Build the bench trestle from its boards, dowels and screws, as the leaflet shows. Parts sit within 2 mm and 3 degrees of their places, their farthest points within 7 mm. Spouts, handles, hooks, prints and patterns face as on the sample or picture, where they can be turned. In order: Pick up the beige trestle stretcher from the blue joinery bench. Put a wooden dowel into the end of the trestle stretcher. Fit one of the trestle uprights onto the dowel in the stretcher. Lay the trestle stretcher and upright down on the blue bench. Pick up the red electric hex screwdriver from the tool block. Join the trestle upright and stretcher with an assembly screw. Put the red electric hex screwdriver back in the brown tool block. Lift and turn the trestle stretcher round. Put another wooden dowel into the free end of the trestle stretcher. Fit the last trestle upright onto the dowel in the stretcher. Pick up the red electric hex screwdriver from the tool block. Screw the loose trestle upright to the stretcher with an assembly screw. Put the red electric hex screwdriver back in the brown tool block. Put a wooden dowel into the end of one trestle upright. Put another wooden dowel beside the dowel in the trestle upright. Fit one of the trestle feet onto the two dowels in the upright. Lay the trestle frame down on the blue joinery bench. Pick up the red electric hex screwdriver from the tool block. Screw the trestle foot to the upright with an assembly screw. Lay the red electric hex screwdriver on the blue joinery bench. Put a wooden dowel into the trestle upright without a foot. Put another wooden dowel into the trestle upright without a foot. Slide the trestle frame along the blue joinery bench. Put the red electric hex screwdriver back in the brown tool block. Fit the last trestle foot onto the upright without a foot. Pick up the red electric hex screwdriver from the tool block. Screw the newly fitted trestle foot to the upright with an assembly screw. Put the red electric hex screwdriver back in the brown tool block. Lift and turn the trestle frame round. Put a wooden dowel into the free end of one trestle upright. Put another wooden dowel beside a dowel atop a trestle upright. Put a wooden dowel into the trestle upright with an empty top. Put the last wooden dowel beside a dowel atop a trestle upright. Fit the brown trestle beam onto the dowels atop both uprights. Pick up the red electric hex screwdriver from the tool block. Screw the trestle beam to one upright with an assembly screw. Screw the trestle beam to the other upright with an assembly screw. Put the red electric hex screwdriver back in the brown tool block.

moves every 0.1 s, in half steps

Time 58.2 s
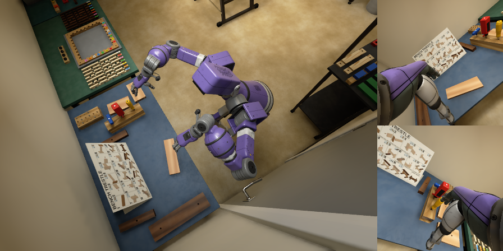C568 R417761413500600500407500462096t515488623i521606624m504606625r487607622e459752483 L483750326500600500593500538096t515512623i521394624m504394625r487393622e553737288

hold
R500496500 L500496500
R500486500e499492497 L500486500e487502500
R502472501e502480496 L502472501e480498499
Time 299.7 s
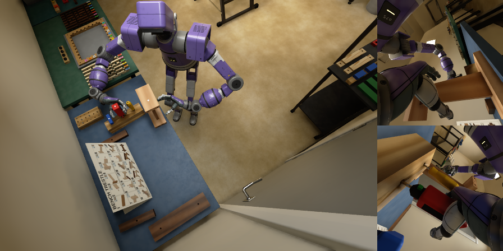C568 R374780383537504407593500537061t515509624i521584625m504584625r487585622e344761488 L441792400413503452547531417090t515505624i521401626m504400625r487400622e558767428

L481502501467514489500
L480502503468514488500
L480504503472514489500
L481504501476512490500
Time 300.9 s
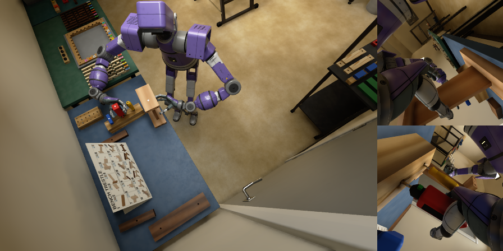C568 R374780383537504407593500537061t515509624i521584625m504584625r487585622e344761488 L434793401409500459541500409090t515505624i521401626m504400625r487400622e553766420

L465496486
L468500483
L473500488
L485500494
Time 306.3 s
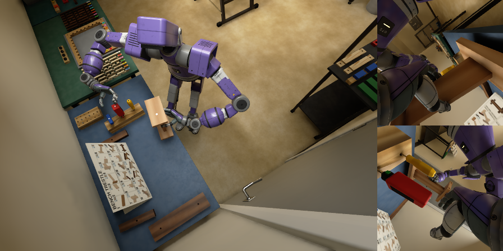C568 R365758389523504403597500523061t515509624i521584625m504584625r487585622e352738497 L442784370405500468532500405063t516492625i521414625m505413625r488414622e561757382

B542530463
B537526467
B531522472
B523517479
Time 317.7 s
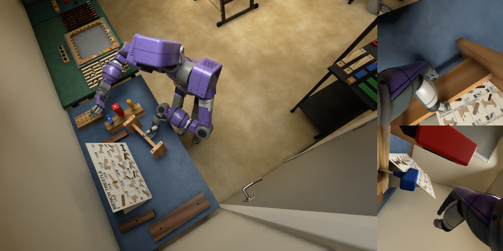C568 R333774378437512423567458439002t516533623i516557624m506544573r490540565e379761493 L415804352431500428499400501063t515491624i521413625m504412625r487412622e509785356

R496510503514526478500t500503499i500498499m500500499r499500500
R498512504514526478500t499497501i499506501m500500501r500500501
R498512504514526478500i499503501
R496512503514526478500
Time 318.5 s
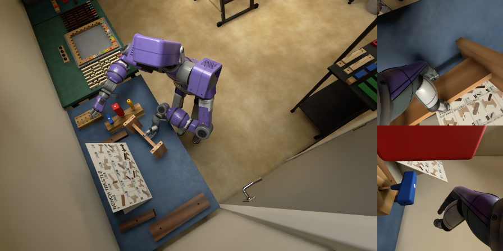C568 R330780381424549457523459412007t515531624i515562625m506544574r490540566e384766494 L415804352431500428499400501063t515491624i521413625m504412625r487412622e509785356

R494512503516520474500
R493510505517518473500e472488485
R490510506518516471500e465478486
R489510508518514471500e458468485
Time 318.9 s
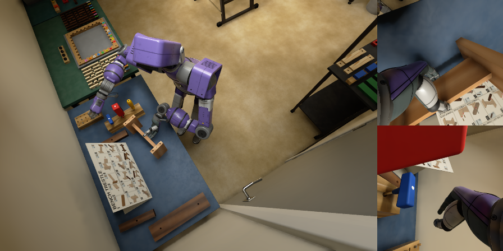C568 R329783382432569474503468405007t515531624i515562625m506544574r490540566e379764490 L415804352431500428499400501063t515491624i521413625m504412625r487412622e509785356

R486510509518512471500e456460485
R485512510519512469500e457458484
R484510512519512469500
R482510513517512468500
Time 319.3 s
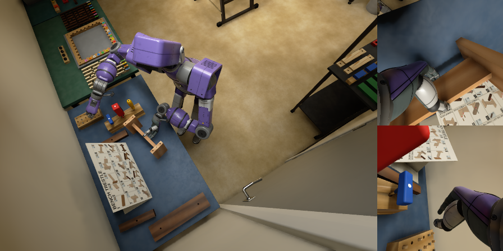C568 R326787385448585490489482402007t515531624i515562625m506544574r490540566e370755487 L415804352431500428499400501063t515491624i521413625m504412625r487412622e509785356

R480512517515508467500
R478512525515504467500
R478512529511496467500
R476514533507490465500
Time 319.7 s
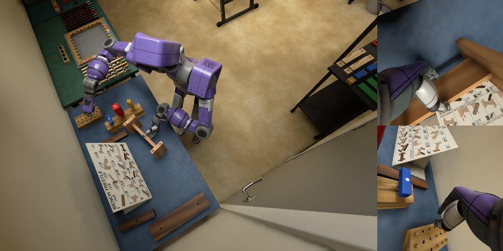C568 R323790391470595499486494401007t515531624i515562625m506544574r490540566e364745486 L415804352430500428499400501063t515491624i521413625m504412625r487412622e509785356

R473518538505488464500
R474520545504486466500
R476528553503482468500
R479532552502482471500 Lt501452485r501509500
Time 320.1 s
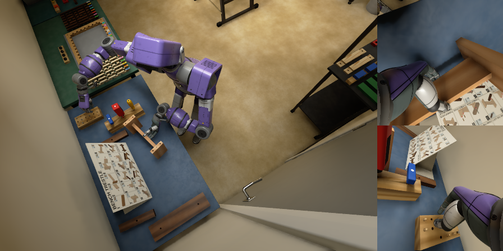C568 R318794400491600500495499400007t515531624i515562625m506544574r490540566e362742485 L415804352430500428499400501063t515491624i521413625m504412625r487412622e509785356

R487538536500488482500
R495534518500492491500
R501520507
hold
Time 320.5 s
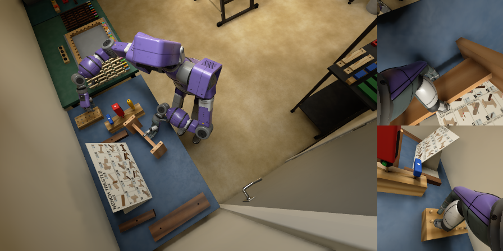C568 R317801405500600499501499400007t515531624i515562625m506544574r490540566e362744484 L415804352430500428499400500063t514491624i521413625m504412625r487412622e509785356

hold
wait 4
R499500502
hold
hold
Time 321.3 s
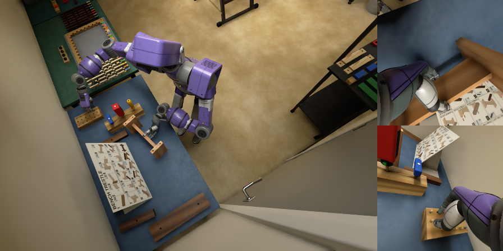C568 R317801405500600500501500400007t515531624i515562625m506544574r490540566e362744484 L415804352430500428499400500063t514491624i521413625m504412625r487412622e509785356

R501518498
R499534497
R496540498502502501500
R496534498
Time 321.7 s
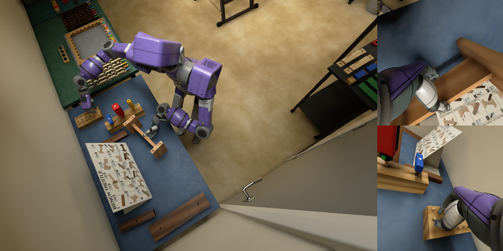C568 R317805405500600500501500400007t515531624i515562625m506544574r490540566e362747482 L415804352431500428499400500063t514491624i521413625m504412625r487412622e509785356

R498528499
R501522498
hold
R500504500
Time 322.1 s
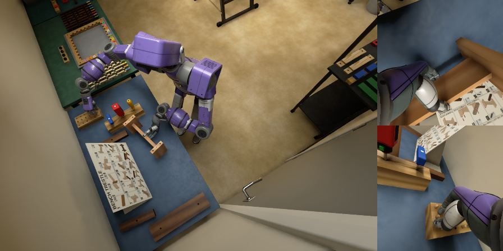C568 R317811405500600501500501400007t515531624i515562625m506544574r490540566e363749481 L415804352430500428499400500063t514491624i521413625m504412625r487412622e509785356

hold
Rt500504500i500495500
hold
Rt500504500
Ri500497499
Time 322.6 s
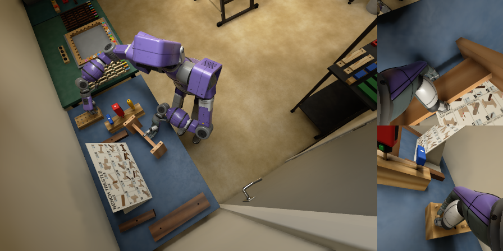C568 R317811405500600500500500400001t515534624i516558626m506544574r490540566e363750481 L415804352430500428499400500063t514491624i521413625m504412625r487412622e509785356

Rt501506499i501493498m500500498r500501498
Rt500499500i500499500m499500500r500500501
Rt500504499i500496499m500500499r500500499
Rt501506498i501494498m500500497r500500497
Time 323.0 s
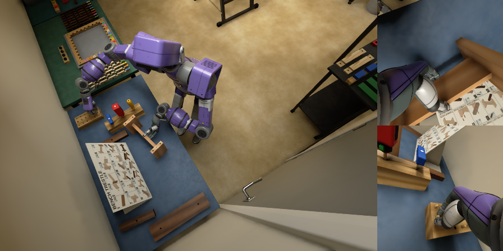C568 R317811405500600500500500400000t515535624i516556625m506544573r490540566e363750481 L415804352430500428499400500063t514491624i521413625m504412625r487412622e509785356

Rr500500497
Rt501506498i501494498m500500497r500500497
Rm500500497r500500497
Rm500500497
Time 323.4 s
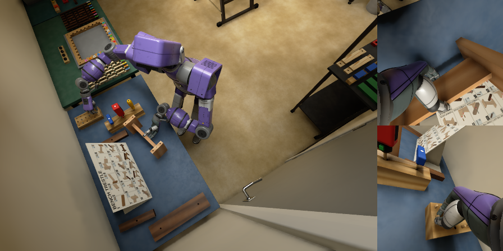C568 R317811405500600500500500400000t515537624i516555625m506544569r490540561e363750481 L415804352431500428499400500063t514491624i521413625m504412625r487412622e509785356

Rm500500497r500500497
hold
Rm500500497r500501498
hold
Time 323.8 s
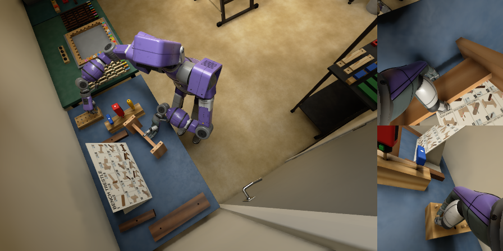C568 R317811405500600500500500400000t515537624i516555625m506544566r490541558e363750481 L415804352431500428499400500063t514491624i521413625m504412625r487412622e509785356

hold
hold
hold
hold
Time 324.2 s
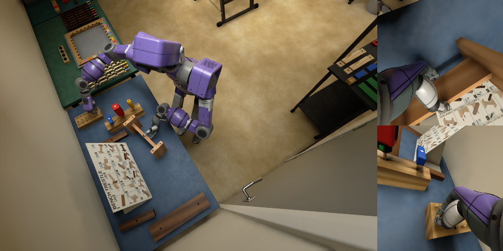C568 R317811405500600500500500400000t515537624i516555625m506544565r490541558e363750481 L415804352431500428499400500063t514491624i521413625m504412625r487412622e509785356

hold
hold
R500490500
R500480500
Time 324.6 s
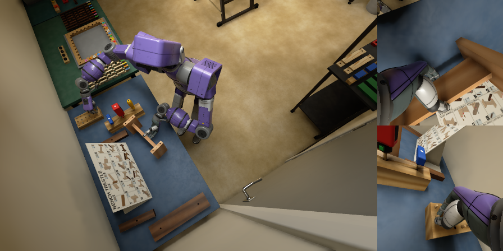C568 R316810404500600500500500400000t515537624i516555625m506544565r490541558e363749481 L415804352431500428499400500063t514491624i521413625m504412625r487412622e509785356

R500474500
R502472501
R503462499500498500500
R505454496500496500500
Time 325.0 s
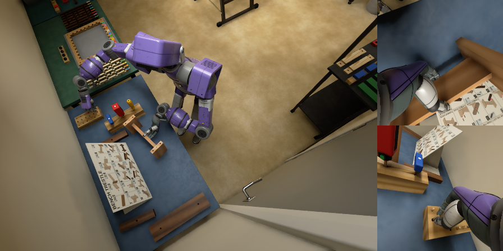C568 R317804405500600500501501400000t515537624i516555625m506544565r490541558e362746483 L415804352430500428499400500063t514491624i521413625m504412625r487412622e509785356

R520444479500486500500e488468498
R539438462500474500500e482464488
R554440449501466498500
R562438442501464498500
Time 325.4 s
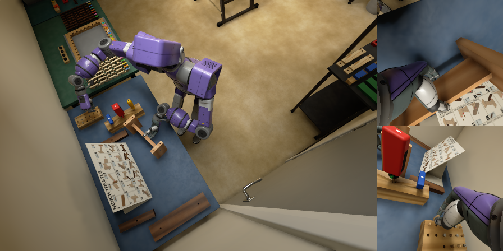C568 R324791397500600501518501402000t515537624i516555625m506544565r490541558e359739480 L415804352431500428499400500063t514491624i521413625m504412625r487412622e509785356

R565440442498464499500
R568440441498464499500 Lt503452486r501508500
R570442440501464498500
R569442439500464500500
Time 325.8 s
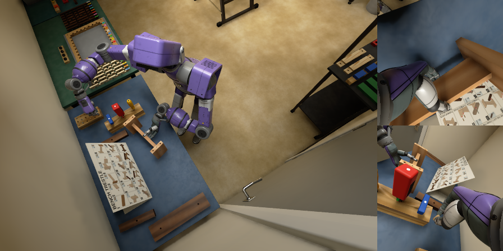C568 R339779385500600501543501410000t515537624i516555625m506544565r490541558e355741470 L415804352431500428499400500063t515491624i521413625m504412625r487412622e509785356

R570444437498464499500
R570444436498464499500
R570448436500464500500
R571450434500462500500
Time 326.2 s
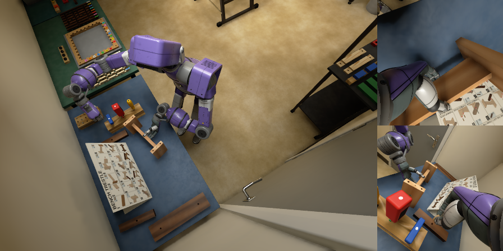C568 R354767371499600501566501425000t515537624i516555625m506544565r490541558e353747452 L415804352431500428499400500063t515491624i521413625m504412625r487412622e509785356

R569454435499464497500
R569456435499464497500
R570462436500464500500
R571468434500464500500e517476405
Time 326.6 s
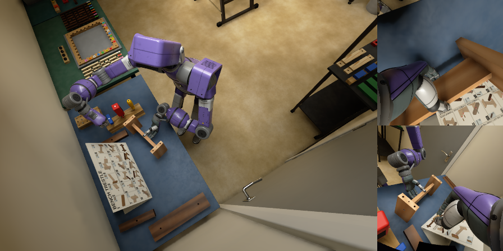C568 R369758357500600501584501446000t515537624i516555625m506544565r490541558e355746429 L415804352431500428499400501063t515491624i521413625m504412625r487412622e509785356

R574474433498466499500e519468413
R580478434498466499500e524466417
R586488437500468500500e528470422
R588498440500474500500e535482426
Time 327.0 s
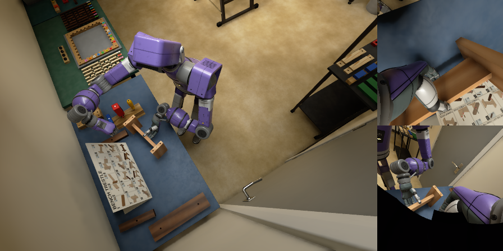C568 R386753342500600501595501469000t515537624i516555625m506544565r490541558e360739410 L415804352431500428499400501063t515491624i521413625m504412625r487412622e509785356

R592506447498480499500e542496434
R596512451498484499500e545504440
R599522458e543510448
R599530462500496500500
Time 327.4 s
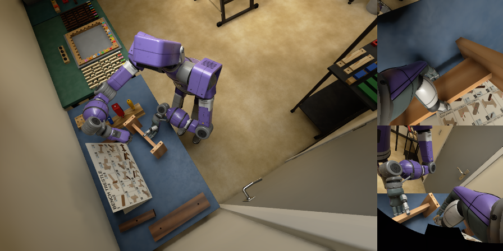C568 R406756332500600501598501480000t515537624i516555625m506544565r490541558e370739397 L415804352431500428499400500063t515491624i521413625m504412625r487412622e509785356

R597534466498502499500
R594542468498506499500
R585548473498508499500
R571552477498508499500
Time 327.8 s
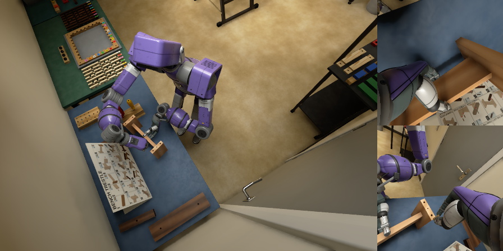C568 R424763325500600501598500478000t515537624i516555625m506544565r490541558e379744390 L415804352431500428499400500063t515491624i521413625m504412625r487412622e509785356

R542548486498506499500
R514542496
R502526501
hold
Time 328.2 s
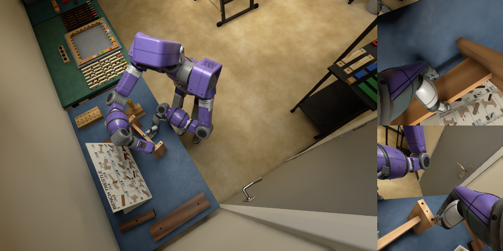C568 R431774323500600500597500475000t515537624i516555625m506544565r490541558e382749390 L415804352431500428499400500063t515491624i521413625m504412625r487412622e509785356

hold
hold
R503506499
R505514498
R505516498
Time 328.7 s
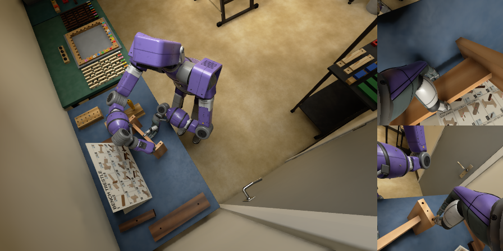C568 R432775323500600500597500475000t515537624i516555625m506544565r490541558e382750390 L415804352431500428499400500063t515491624i521413625m504412625r487412622e509785356

R503512499
R500512500
R500512500
hold
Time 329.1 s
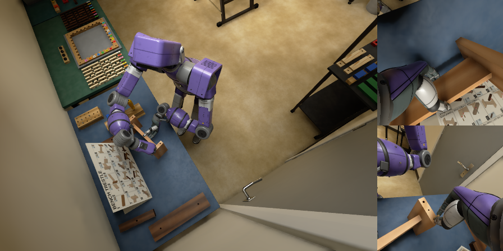C568 R432777323500600500597500475000t515537624i516555625m506544565r490541558e382751390 L415804352431500428499400500063t515491624i521413625m504412625r487412622e509785356

hold
hold
R500502500502500501500t500503499i501497499
Rt500501500i500501500
Rt500499500
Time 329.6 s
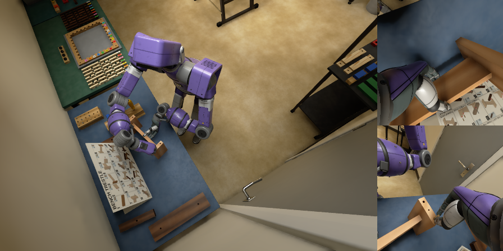C568 R432778323500600501597500475000t515536624i517556625m506544565r490541558e383751390 L415804352431500428499400500063t515491624i521413625m504412625r487412622e509785356

Rt500498500i499502500
Rt500498500i499502500
Rt500497500i499503500
Rt500498500i499504500m500500501r500500501
Rm500498503r500499504
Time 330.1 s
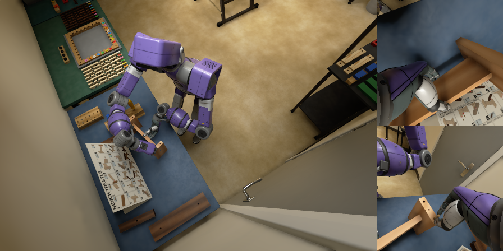C568 R432778323500600501597500475004t515533624i516559625m506544565r490541558e383751390 L415804352431500428499400500063t515491624i521413625m504412625r487412622e509785356

Rt500499500m500497504r500499506
Ri500502500m500498504r500499506
Rm500502505
Rm500502505r500500502
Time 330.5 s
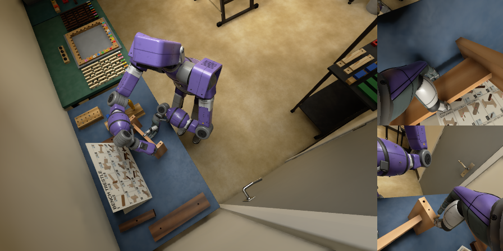C568 R432778323500600501597500475005t515532624i516562625m507542570r490540565e383751390 L415804352431500428499400500063t515491624i521413625m504412625r487412622e509785356

R502490501r500500501
R504476500r500500501
R510472498
R518484496
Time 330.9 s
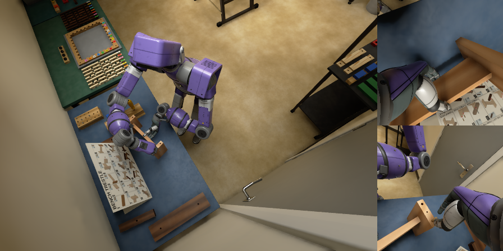C568 R433774323500600501597500475006t515532624i516562625m507543574r490540566e383749389 L415804352431500428499400501063t515491624i521413625m504412625r487412622e509785356

R518498496
R510510498 Li500530496m500518498r500508499
R502516501
R500520500
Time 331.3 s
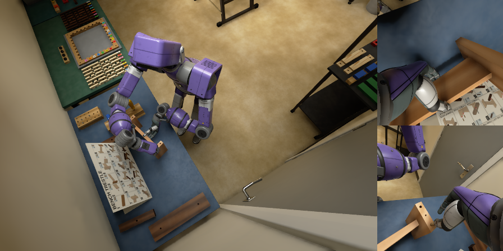C568 R436775322500600501597500475006t515532624i516562625m507543574r490540566e384750388 L415804352431500428499400500063t515491624i521413625m504412625r487412622e509785356

R500522500t500499501
R502526501
R499528502t500498501
R499530502
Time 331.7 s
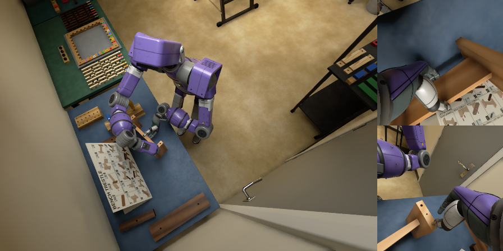C568 R436777322500600500597500475006t515532624i516562625m507543574r490540566e384751389 L415804352431500428499400501063t515491624i521413625m504412626r487412622e509785356

R500530500
hold
R500528500
Rt500497502
hold
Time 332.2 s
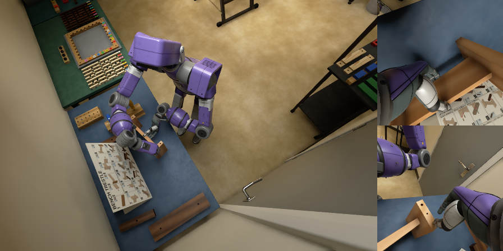C568 R436778322499600500597501475006t515532624i516562625m507543574r490540566e385751389 L415804352431500428499400501063t515491624i521413625m504412626r487412622e509785356

R500516500
R500496500e493494501
R494472503e488484501
R483448511499504497500t500497501e481478506
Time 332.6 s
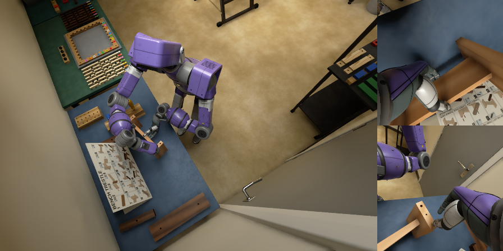C568 R435774322499600501597501475008t515530625i516562625m507543574r490540566e383749389 L415804352430501428499400500063t515491624i521413625m504412626r487412621e509785356

R464440526498508499500t500501499
R436454543500512500500
R416466555500516500500
R410476559501518498500
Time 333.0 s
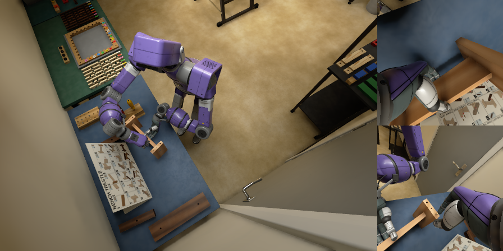C568 R421764332500600500594500465007t515531624i516562625m507543574r490540566e373747397 L415804352431501428499400500063t515491624i521413625m504412626r487412621e509785356

R406484561501518498500
R409492560502516501500
R409498560502518501500
R409502560502518501500
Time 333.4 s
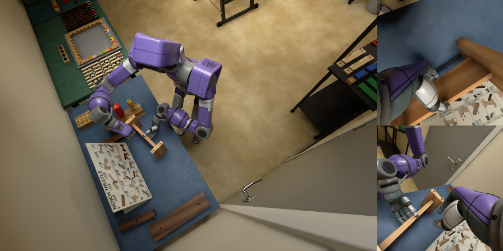C568 R403762344500600500589500454007t515531624i516562625m507543574r490540566e362748414 L415804352430501428499400500063t515491624i521413625m504412626r487412621e509785356

R406506561500518500500
R406512561500518500500e465490595
R406516561502518501500
R409518560502518501500
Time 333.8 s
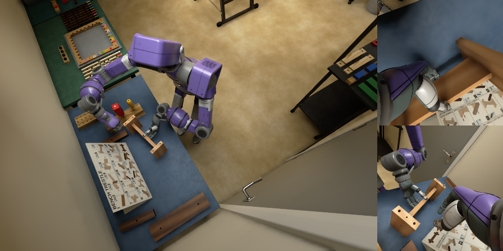C568 R383765357500600500582500443007t515531624i516562625m507543574r490540566e354746434 L415804352430501428499400501063t515491624i521413625m504412626r487412621e509785356

R409522560500518500500
R412524560500516500500
R410528559502516501500
R410530559502518501500
